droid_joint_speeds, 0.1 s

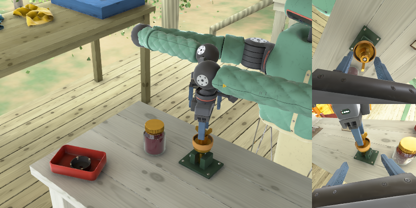R joints 98 59 -78 139 -115 59 52, 624 -97 167, 65 52 -56, 63 -78 0, 89. L joints 113 27 -96 100 110 -91 12, 724 -15 147, 0 0 -100, 87 48 0, 57. Torso joints 562. Camera 1557 631 902, -58 -61 -53, -72 69 0

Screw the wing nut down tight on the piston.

[0.00, 0.00, 0.00, 0.00, 0.00, 0.00, 0.00, 0.20, 0.01, 0.01, 0.01, 0.01, 0.01, -0.02, 0.00, 0.85, 0.000]
